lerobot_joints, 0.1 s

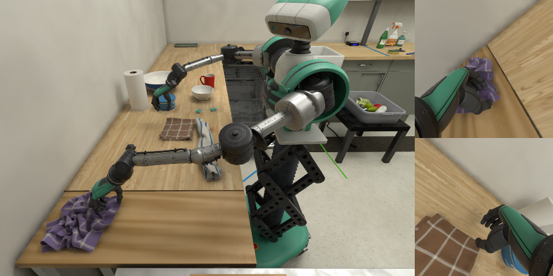R joints 81 47 -86 90 55 -61 51, 598 -193 1018, -1 0 -100, 100 1 -1, 37, tips 15 21 124, 21 73 125, 4 73 125, -12 73 122, -27 75 110. L joints 70 32 -69 38 66 -45 10, 693 349 929, -1 -1 -100, -100 -6 1, 33, tips 15 -23 124, 21 -71 125, 4 -71 125, -13 -71 121, -27 -73 109. Torso joints 353. Base. Camera 337 856 1557, 2 -82 -57, -100 -2 -1
{"right_j1.pos": 81.5, "right_j2.pos": 46.5, "right_j3.pos": -85.9, "right_j4.pos": 90.2, "right_j5.pos": 55.3, "right_j6.pos": -61.3, "right_j7.pos": 50.8, "right_grip.pos": 38, "right_thumb_x.pos": 15.0, "right_thumb_y.pos": 20.8, "right_thumb_z.pos": 124.1, "right_index_x.pos": 21.0, "right_index_y.pos": 72.5, "right_index_z.pos": 125.0, "right_middle_x.pos": 4.1, "right_middle_y.pos": 72.6, "right_middle_z.pos": 125.4, "right_ring_x.pos": -12.1, "right_ring_y.pos": 72.7, "right_ring_z.pos": 121.6, "right_little_x.pos": -27.3, "right_little_y.pos": 74.9, "right_little_z.pos": 109.6, "left_j1.pos": 69.6, "left_j2.pos": 31.9, "left_j3.pos": -68.5, "left_j4.pos": 37.7, "left_j5.pos": 65.6, "left_j6.pos": -44.7, "left_j7.pos": 10.2, "left_grip.pos": 35, "left_thumb_x.pos": 15.2, "left_thumb_y.pos": -22.7, "left_thumb_z.pos": 124.0, "left_index_x.pos": 20.8, "left_index_y.pos": -70.9, "left_index_z.pos": 124.9, "left_middle_x.pos": 3.6, "left_middle_y.pos": -71.1, "left_middle_z.pos": 125.2, "left_ring_x.pos": -12.5, "left_ring_y.pos": -71.2, "left_ring_z.pos": 121.4, "left_little_x.pos": -27.4, "left_little_y.pos": -73.3, "left_little_z.pos": 109.4, "t1.pos": 352.8, "forward.pos": 0.0, "left.pos": 0.0, "turn_left.pos": 0.0}

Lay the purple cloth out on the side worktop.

{"right_j1.pos": 81.5, "right_j2.pos": 46.5, "right_j3.pos": -85.9, "right_j4.pos": 90.1, "right_j5.pos": 55.4, "right_j6.pos": -61.3, "right_j7.pos": 50.8, "right_grip.pos": 38, "right_thumb_x.pos": 15.0, "right_thumb_y.pos": 20.9, "right_thumb_z.pos": 124.1, "right_index_x.pos": 21.0, "right_index_y.pos": 72.4, "right_index_z.pos": 125.0, "right_middle_x.pos": 4.1, "right_middle_y.pos": 72.7, "right_middle_z.pos": 125.2, "right_ring_x.pos": -12.1, "right_ring_y.pos": 72.8, "right_ring_z.pos": 121.6, "right_little_x.pos": -27.2, "right_little_y.pos": 75.1, "right_little_z.pos": 109.6, "left_j1.pos": 69.4, "left_j2.pos": 31.3, "left_j3.pos": -68.4, "left_j4.pos": 36.6, "left_j5.pos": 65.8, "left_j6.pos": -44.2, "left_j7.pos": 9.6, "left_grip.pos": 35, "left_thumb_x.pos": 15.3, "left_thumb_y.pos": -22.8, "left_thumb_z.pos": 124.1, "left_index_x.pos": 21.1, "left_index_y.pos": -71.4, "left_index_z.pos": 125.5, "left_middle_x.pos": 3.6, "left_middle_y.pos": -71.1, "left_middle_z.pos": 125.2, "left_ring_x.pos": -12.5, "left_ring_y.pos": -71.1, "left_ring_z.pos": 121.5, "left_little_x.pos": -27.5, "left_little_y.pos": -72.9, "left_little_z.pos": 109.1, "t1.pos": 352.8, "forward.pos": 0.2, "left.pos": 0.0, "turn_left.pos": 0.0}
